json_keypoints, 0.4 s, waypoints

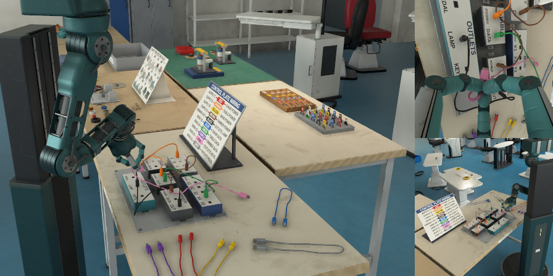R 132 202 993, 30 41 -86, 95 -12 28, 1, tips 0 -10 138, 6 3 135, -9 5 137. Base. Camera 681 -1324 1744, -18 91 -37, 98 19 0
{"arm": {"points": [95.1, 153.7, 1095.9, 121.6, 203.7, 989.6, 141.5, 201.2, 995.4], "thumb": [0.0, -9.6, 137.5], "index": [5.9, 3.4, 134.8], "middle": [-8.5, 4.9, 137.5]}, "base": [0.0, 0.0, 0.000]}

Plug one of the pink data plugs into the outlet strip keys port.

{"arm": {"points": [114.3, 182.2, 1087.3, 127.6, 208.3, 970.5, 143.7, 196.4, 971.4], "thumb": [0.0, -4.7, 134.3], "index": [3.7, 2.3, 133.2], "middle": [-2.8, 1.1, 133.3]}}
